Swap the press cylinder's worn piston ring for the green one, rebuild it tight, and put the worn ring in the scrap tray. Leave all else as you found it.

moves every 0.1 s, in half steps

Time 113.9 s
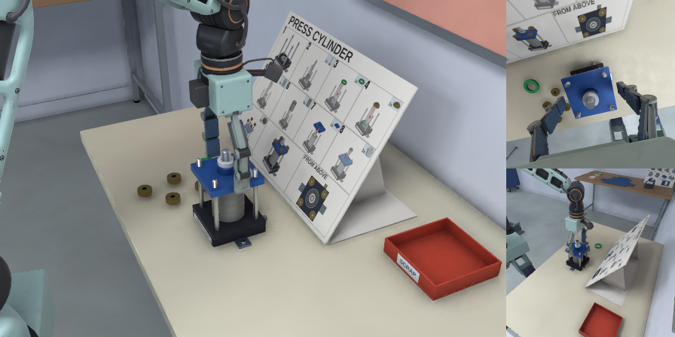C533 R487643463499600499544500410112e442535398

R500500500500500500460
R500500500500500500460
R500500500500500500460
R500500500500500500490
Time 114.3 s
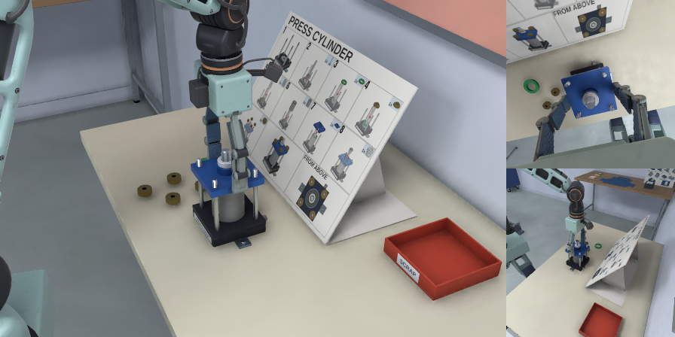C533 R487643463499600500544500410096e442535398

R500500500500500500490
R500490500500500500490
R500474500
R500450500
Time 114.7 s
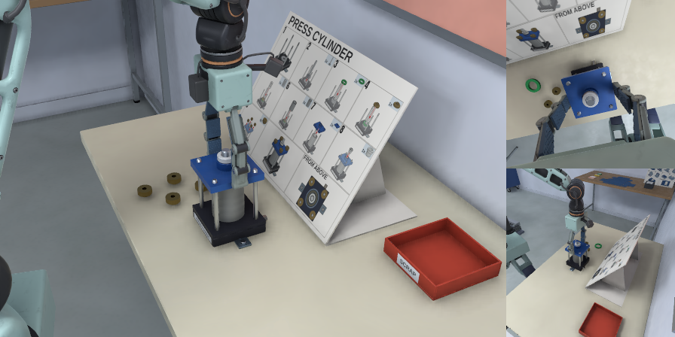C533 R487640463499600499544500410095e441534397

R500428500
R501426499
R504446493
R519464477
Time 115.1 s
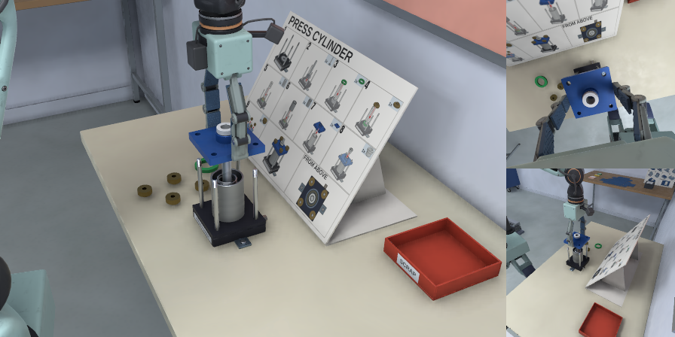C533 R488626462499600499544500410095e438532394

R539472451
R554486430
R561506420
R562526418
